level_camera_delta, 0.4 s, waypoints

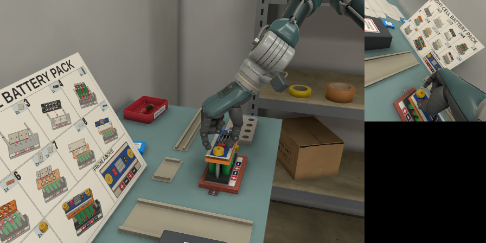R 83 405 720, 0 100 1, -99 1 -15, 19, tips 15 23 124, 15 71 126, 7 43 73, -10 40 65, -21 39 59. Base. Camera 517, 0 44 90, 100 0 0

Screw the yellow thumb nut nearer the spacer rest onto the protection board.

R499500499499436499500t500500500i500499500m500500501r500500500l500500501 B500500500
